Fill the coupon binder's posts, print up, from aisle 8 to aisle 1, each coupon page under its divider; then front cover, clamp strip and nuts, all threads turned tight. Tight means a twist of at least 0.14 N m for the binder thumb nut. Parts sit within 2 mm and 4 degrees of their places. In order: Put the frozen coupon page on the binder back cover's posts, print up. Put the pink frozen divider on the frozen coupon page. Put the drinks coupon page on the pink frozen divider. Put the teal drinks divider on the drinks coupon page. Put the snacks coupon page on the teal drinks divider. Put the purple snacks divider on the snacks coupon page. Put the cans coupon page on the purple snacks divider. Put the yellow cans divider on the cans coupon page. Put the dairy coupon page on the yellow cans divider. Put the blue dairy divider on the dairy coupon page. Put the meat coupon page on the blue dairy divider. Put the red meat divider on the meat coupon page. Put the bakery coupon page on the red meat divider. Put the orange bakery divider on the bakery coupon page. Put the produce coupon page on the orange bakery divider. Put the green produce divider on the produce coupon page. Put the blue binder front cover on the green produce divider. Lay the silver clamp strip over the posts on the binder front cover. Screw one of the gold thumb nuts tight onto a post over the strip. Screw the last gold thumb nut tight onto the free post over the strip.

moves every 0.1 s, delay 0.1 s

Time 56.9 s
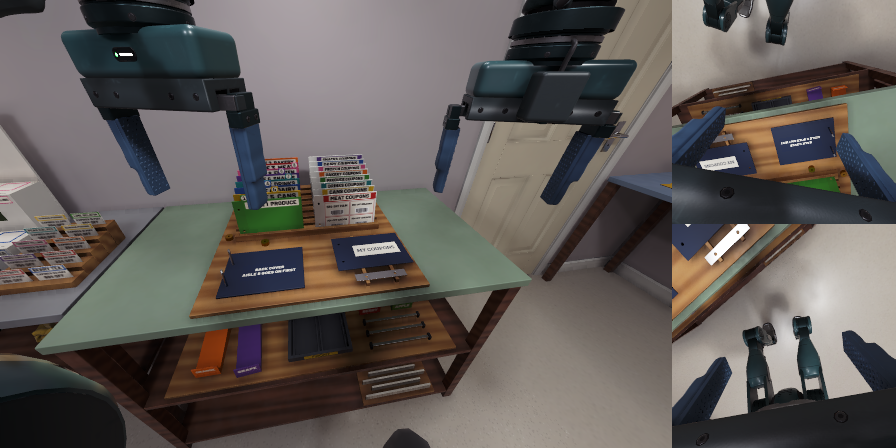C533 R546529314501600500597499474110e596487259 L466525304500600500403500525110e398485277 E515533

hold
R500497500 L500497500
R500490500e500491500 L500490500e500491500
R500482500e500482500 L500482500e500482500
R500476500e500477500 L500476500e500477500
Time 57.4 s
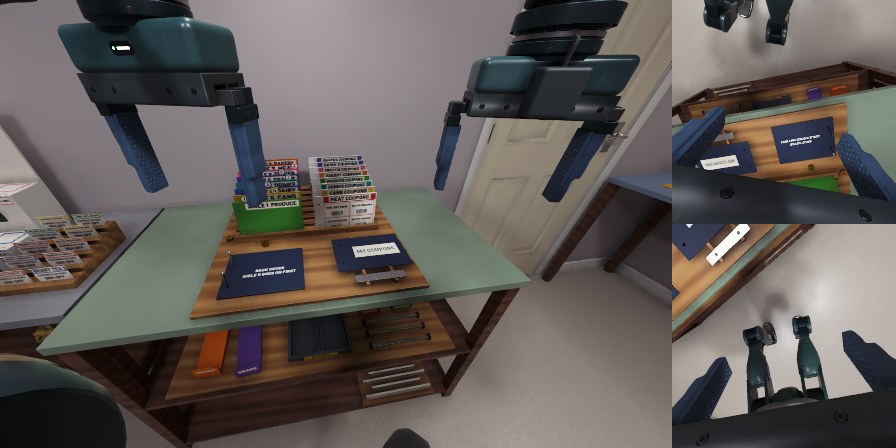C533 R546528314501600500597499474110e596487259 L466524304500600500403500525110e398485276 E515533

R500475500e499478500 L500475500e501477499
R500477500e499478500 L500477500e501478499
R500484500e501480500 L500484500e499481501
R500493500e502488500 Le498488501
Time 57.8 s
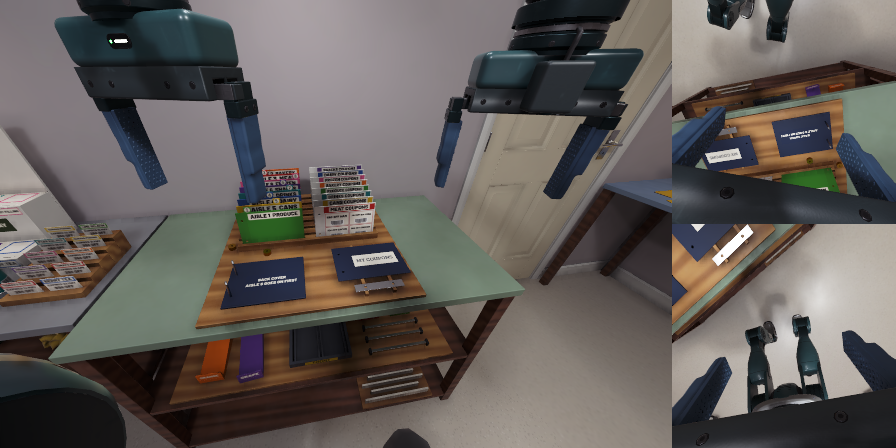C533 R546527315501600500597499474110e595487259 L466524305500600500403500525110e398485276 E515533

R500499500
hold
hold
hold
hold
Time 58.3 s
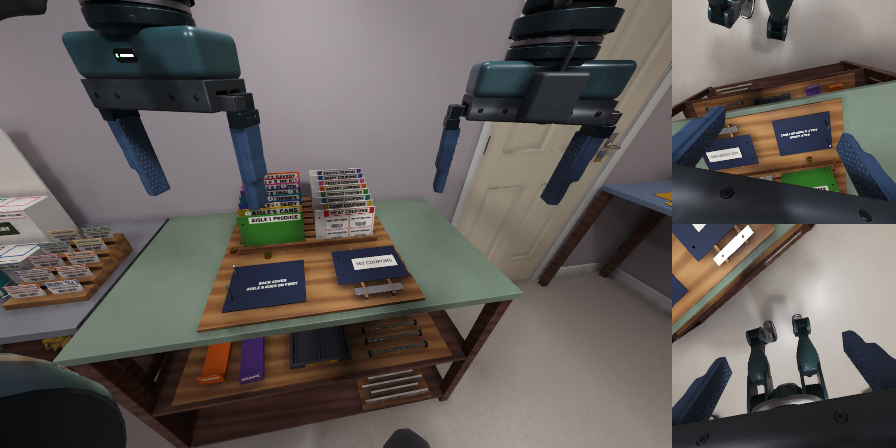C533 R546529314501600500597499474110e596487259 L466525305500600500403500525110e398485276 E515533

B501499503
B502498509
B503497517
B503496524
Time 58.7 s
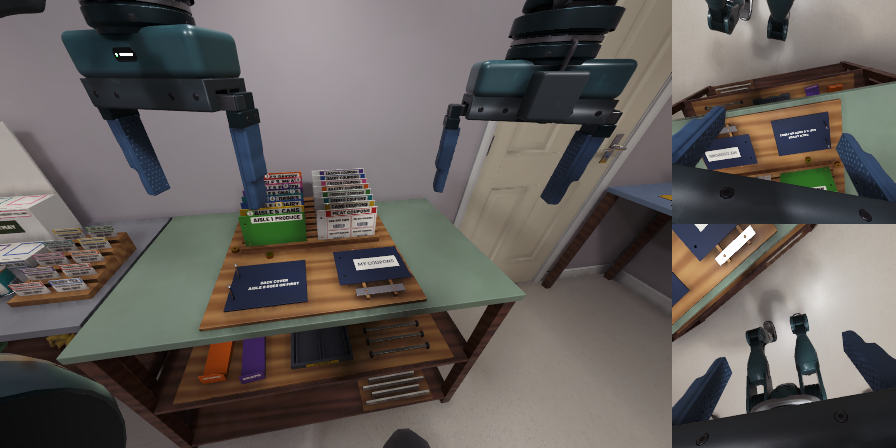C533 R546528314501600500597499474110e596487259 L466525305500600500403500525110e398485276 E515533

B505495531
B506493537
B507492544
B508491549
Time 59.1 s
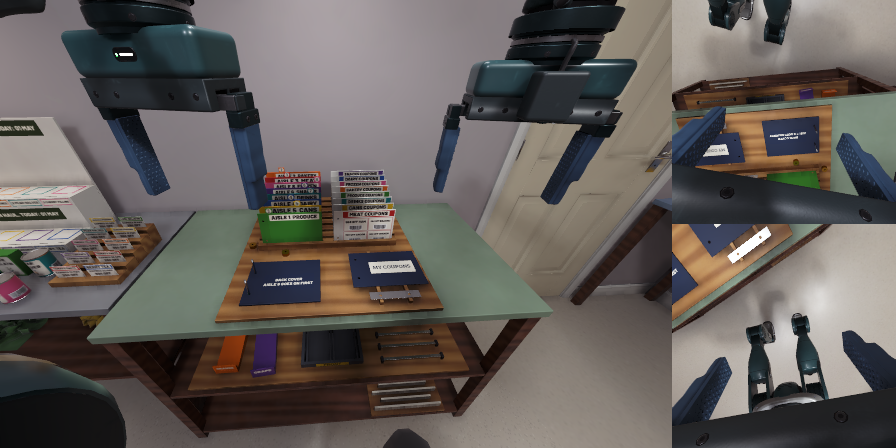C533 R546528314501600500597499474110e596487259 L466525305500600500403500525110e398485276 E515533

B509490555
B510489560
B511488566
B512488570
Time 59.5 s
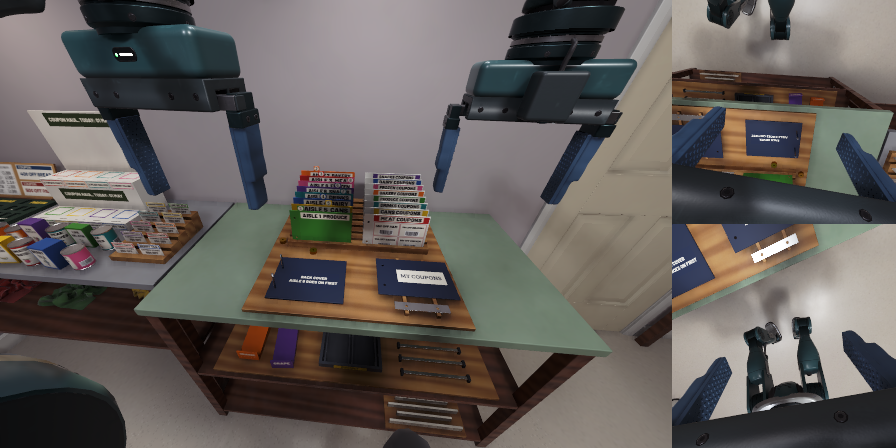C533 R546528314501600500597499474110e596487259 L466525305500600500403500525110e398485276 E515533

B513487574
B513486577
B514486580
B514486583
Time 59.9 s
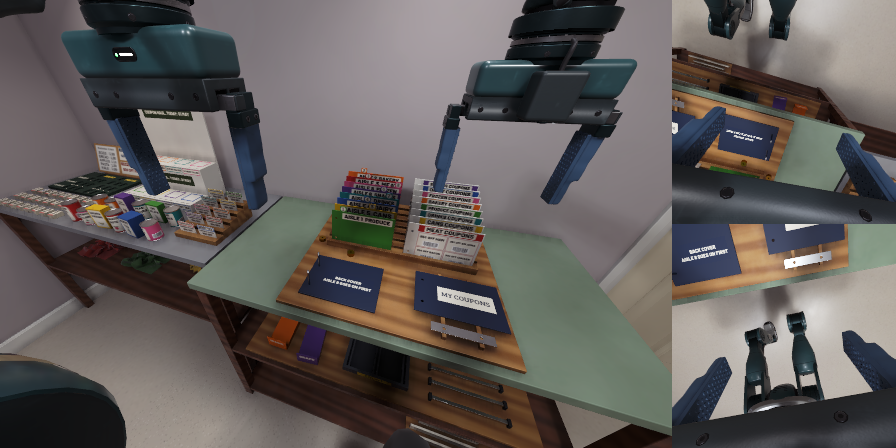C533 R546528314501600500597499474110e596487259 L466525305500600500403500525110e398485276 E515533

B514485584
B514485585
B515485586
B516485588
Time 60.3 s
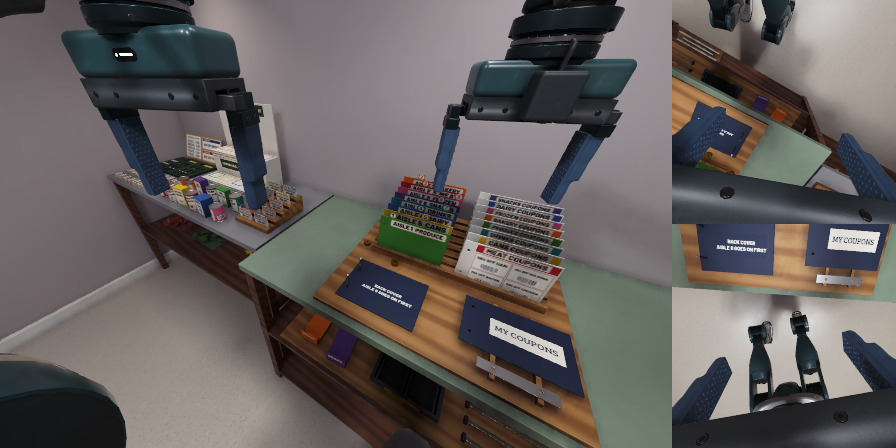C533 R546528314501600500597499474110e596487259 L466525305500600500403500525110e398485277 E515533

B515485587
B515485585
B514485583
B514486581
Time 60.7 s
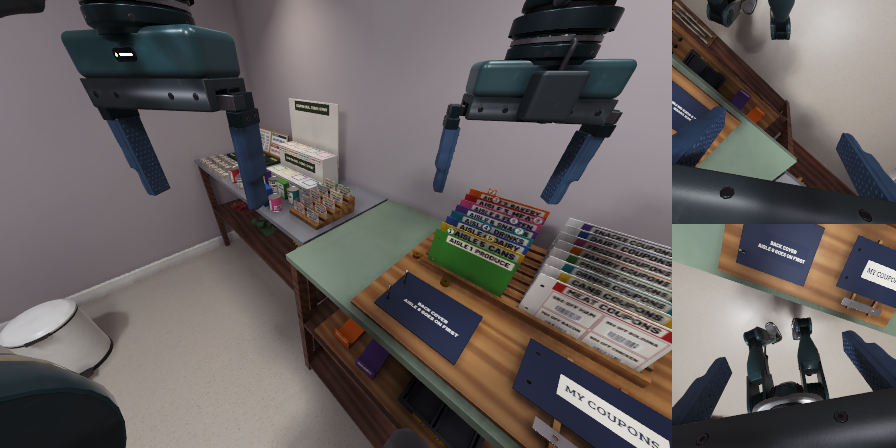C533 R546528314501600500597499474110e596487259 L466525305500600500403500525110e398485276 E515533

B513487579
B513487576
B512487572
B511488567
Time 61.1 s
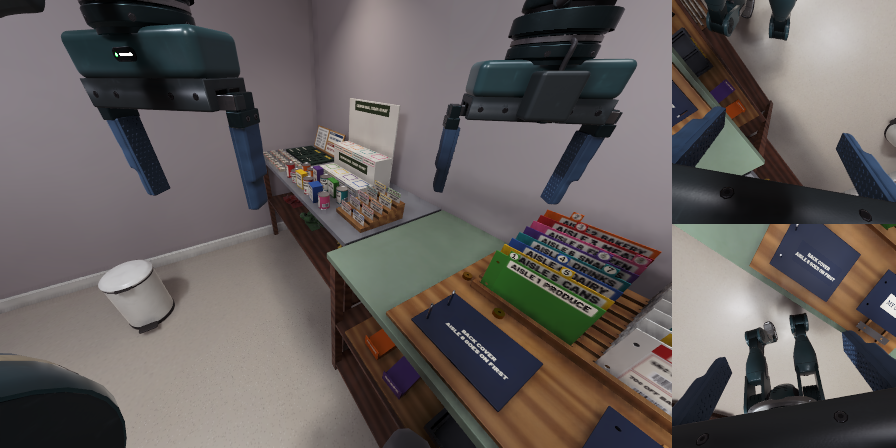C533 R546528314501600500597499474110e596487259 L466525305500600500403500525110e398485276 E515533

B511489563
B510490557
B509490552
B507491547
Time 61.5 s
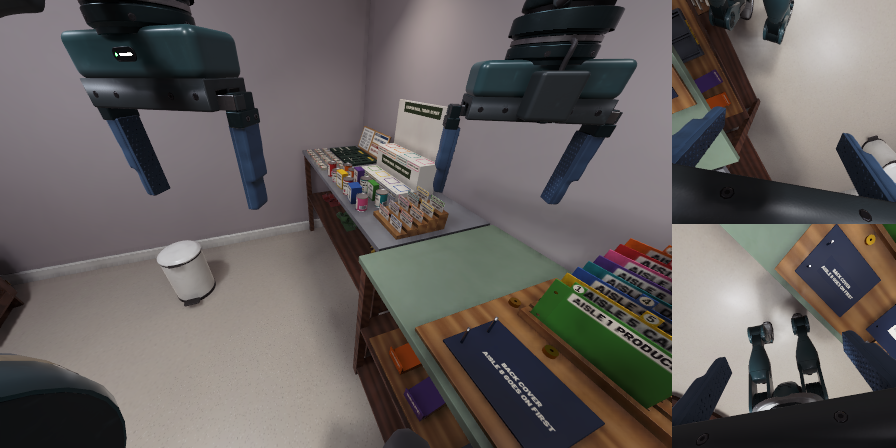C533 R546528314501600500597499474110e596487259 L466525305500600500403500525110e398485276 E515533

B506493540
B505494533
B505495526
B503496520
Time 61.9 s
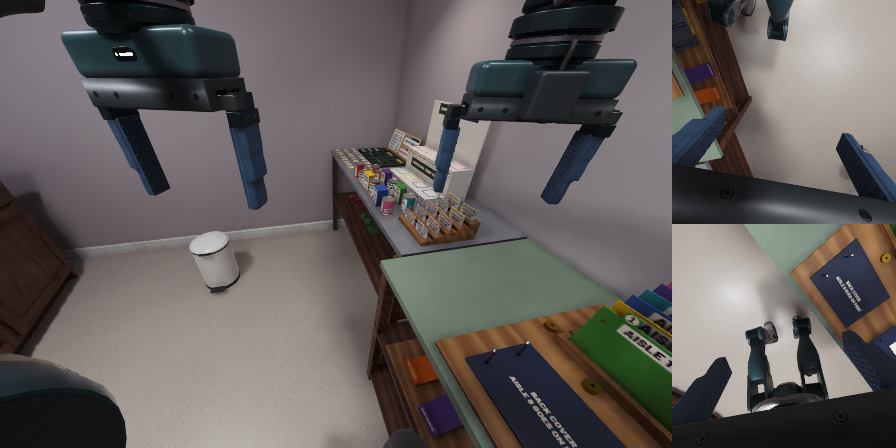C533 R546528314501600500597499474110e596487259 L466525305500600500403500525110e398485276 E515533

B502498513
B501499506
hold
hold
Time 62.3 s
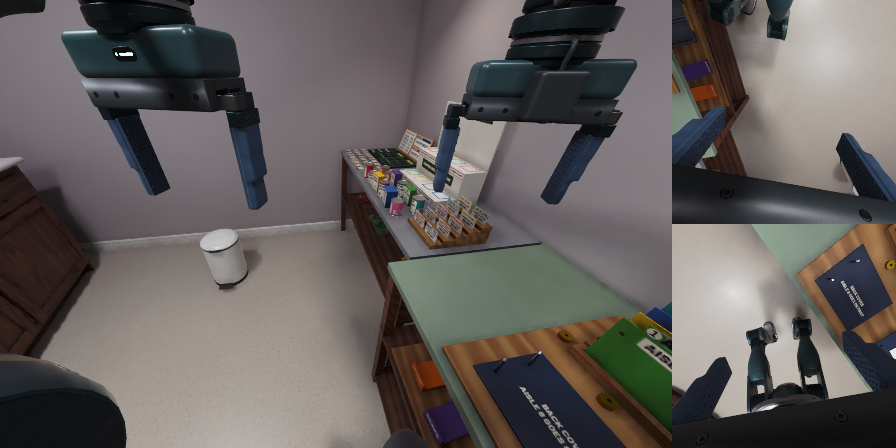C533 R546528314501600500597499474110e596487259 L466525305500600500403500525110e398485276 E515533

hold
hold
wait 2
E495502
E475507
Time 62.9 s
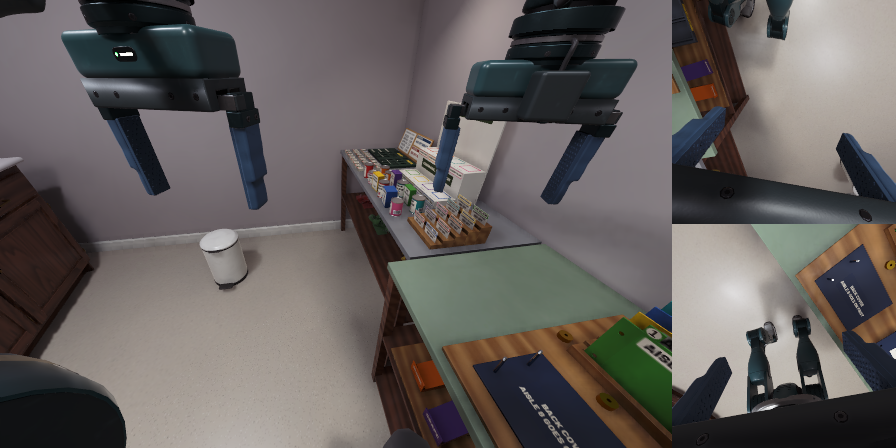C533 R546528315501600500597499475110e596487259 L465525304500600500403500525110e398485276 E515534

E444517
E410527
E383535
E369539
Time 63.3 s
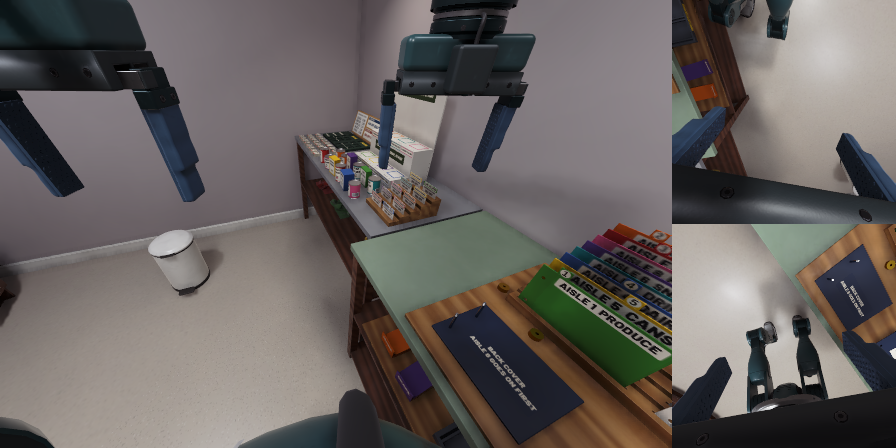C539 R511526327501600500599499512110e578485295 L440522288500600500401500487110e388482236 E493540

E371539
E388534
E420525
hold
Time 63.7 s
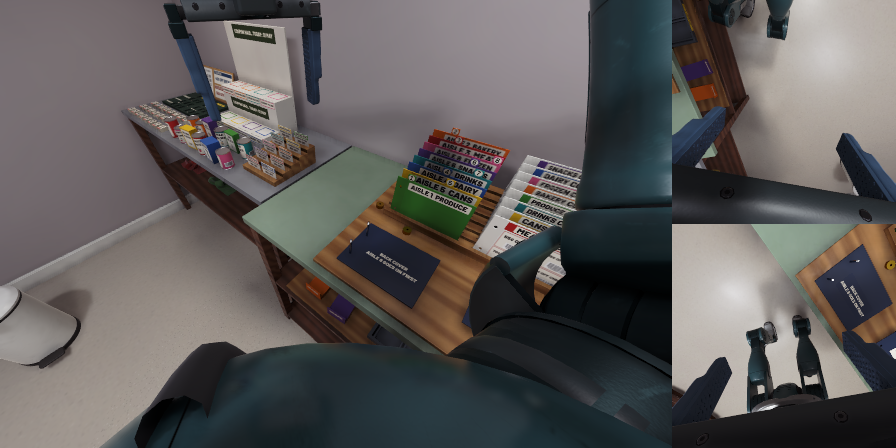C547 R470524325501600500585499552110e544482323 L421520260500600499415500447110e395480191 E469547

hold
hold
hold
hold
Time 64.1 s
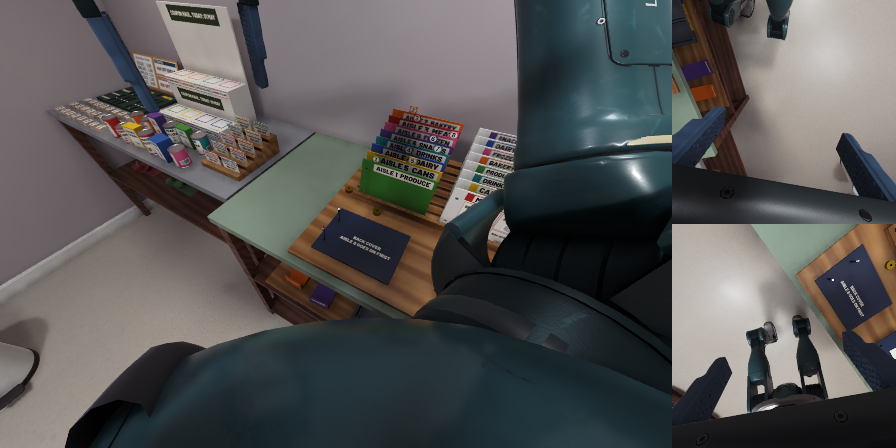C548 R463523323501600501581499558110e538482326 L420519255500600499419500442110e398480185 E465549

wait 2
R498497506496504505460 L500503499502498493460
R495493514490509512460 L501506498505495484460
R491488524484516520460 L501510496508492472460
R487484531479521526460 L501512495510490463460
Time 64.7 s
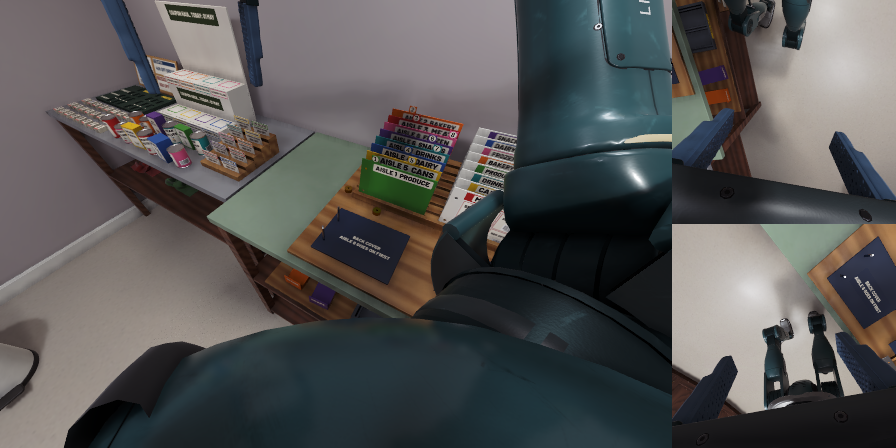C548 R461521329484598489586520546089e543486330 L420522254522597507425521437086e392488179 E465549

R486480536476523529460e534527517 L500513495512488458460
R486478538475524530460e534528514 L499511495512488457460
R487478539475524530460e532530512 L498510494512488458460
R488477541476524531460e530531510 L497509495512488458460
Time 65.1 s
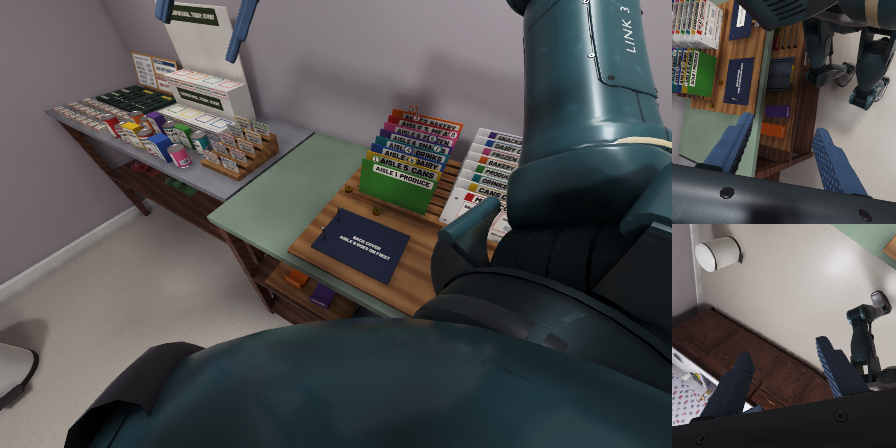C548 R455511347433568471572569494048e557498337 L420527251575558533473572436046e383520166 E465549

R489476542476524531463 L496508496512488458467
R490475543475524530500 L494508498510489457500
R490475545475525530500 L496509505507493456500
R491475545476524530500 L498510513504498457500e513530494
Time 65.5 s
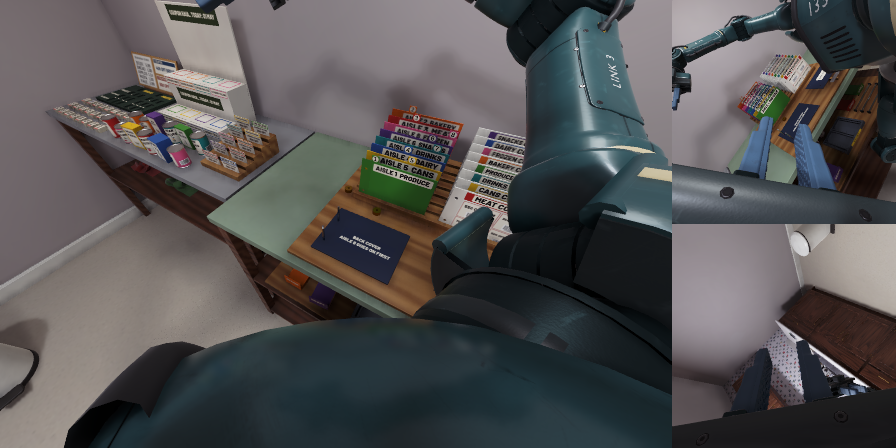C548 R451502363406528481534582453017e566511340 L419530252588506548524580445017e389554158 E465549

R494479540479521526500 L499509518502501463500e501504501
R497483534483518522500 L499509519501502469500e493494507
R497484530485516520500 L498509519500502471500e494509513
R500485533483517521500 L497511521499503467500e502540521
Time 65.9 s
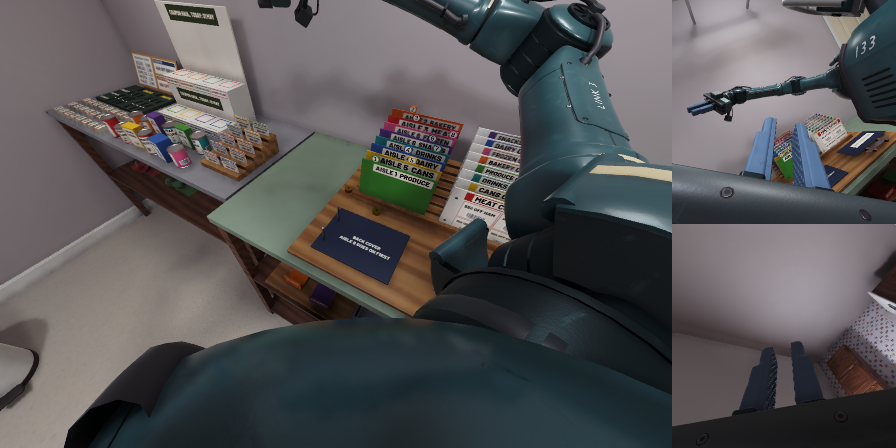C548 R449494378401492506490569428016e568519342 L418534259580462545559559445017e389557161 E465549

R503485536480519523500 L497513524500505462500e513563527
R516493534478518524500 L499517527499507460500
R533503528477516522500 L502520530498510460500
R548512523477514520500 L509523532498515463500
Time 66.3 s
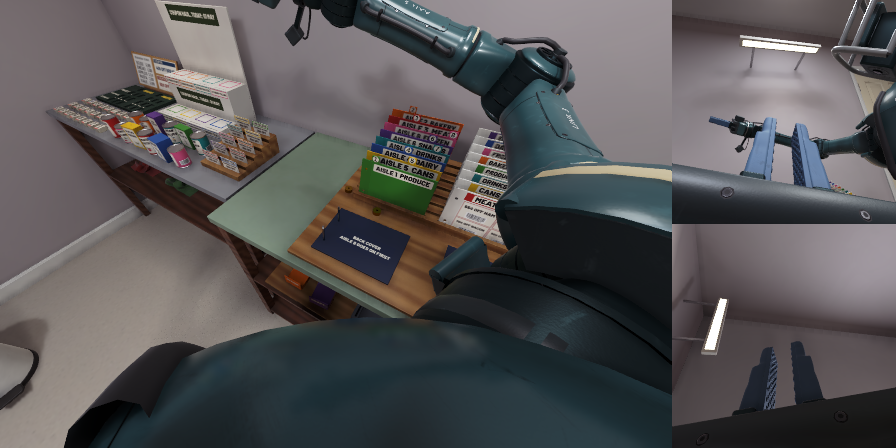C548 R456491391413468537453535419016e570532343 L418540270551424539576519437017e397584174 E465549

R553515518477513519500 L517525533498521468500
R554518517477512519500 L523528534498526472500
R554519516477511519500 L525530534498528474500
R554520516477511519500 L527530534497528476500e526522544
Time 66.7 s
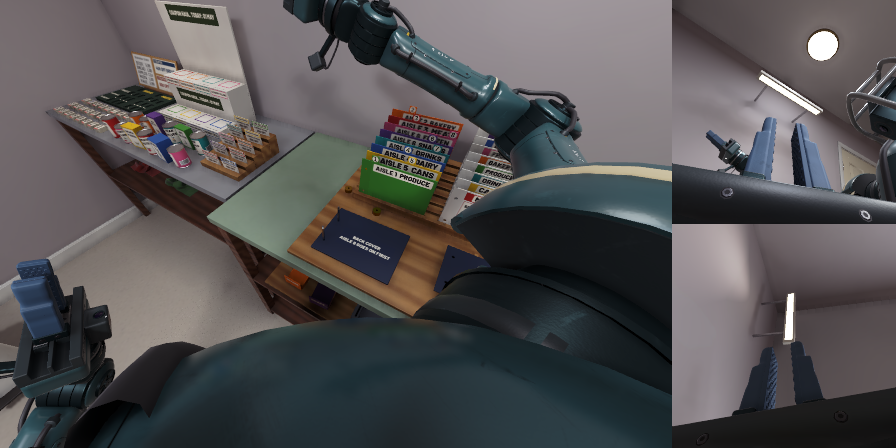C548 R478498399432463563435492425016e581544337 L426552285526408528550488414017e410601194 E465549

R555520515477511519500 L529530534496526479500e524516539
R555520515477511518500 L533528531491522484500
R555522515477512518500 L540528528485519491500
R555522515477512518500 L545527526481516496500
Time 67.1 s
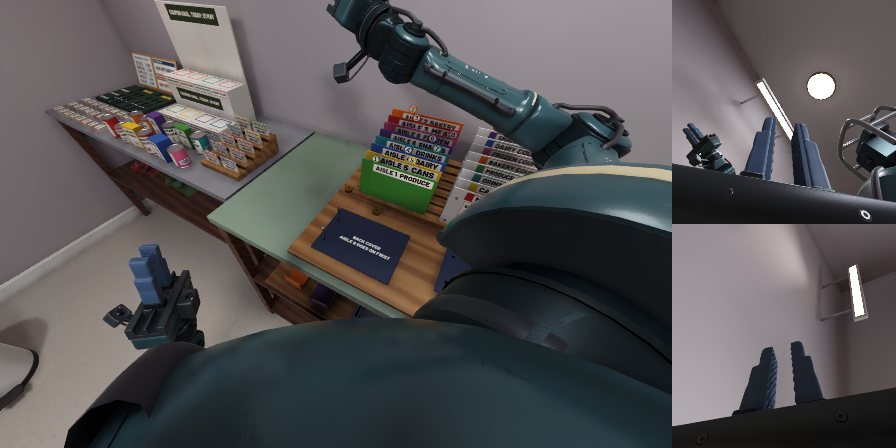C548 R502507405453473584432451446016e593543328 L441564298513407534514468406017e419607206 E465549

R554523514477511518500 L547527525480515499500e507503502
R555523514477511519500 L548528525479515500500e505502503
R554523513477512519500 L547528524479514501500e505502504
R555524512476512518500 L548528524478514501500e506502506
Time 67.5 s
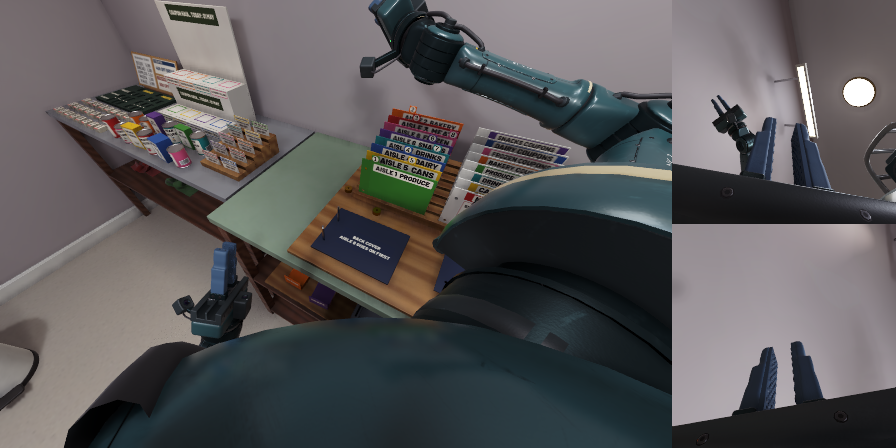C548 R528518412475496597446418483016e603534319 L463577309524422558492439421017e423608208 E465549

R555525511476512518500 L549528523478515501500
R553527504475512518500 L548528523479515500500
R551529496474512518500 L547528522479514500500
R549531487473512518500 L540524518482512501500
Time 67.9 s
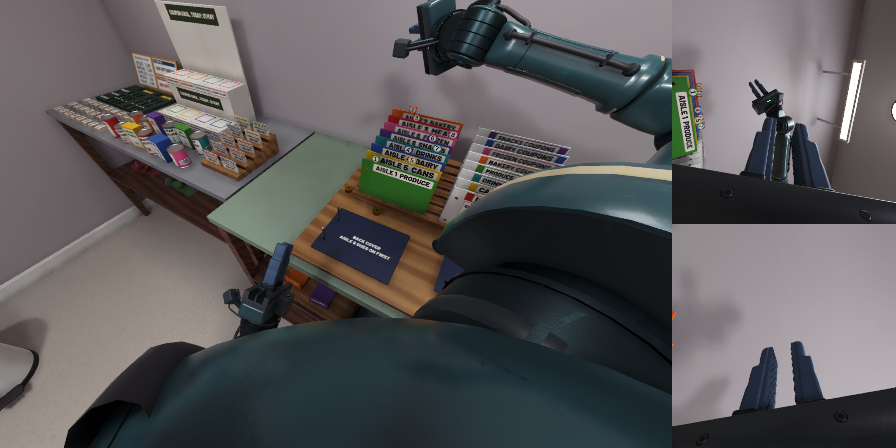C548 R548528413488523596467407518016e609525309 L481587318536440571479420444017e427609213 E465549

R549532482471513518500 L530518513487509501500
R547532479471513517500 L517510508492505500500
R546532477471512517500
R546531476471512518500 L501501500499501500500
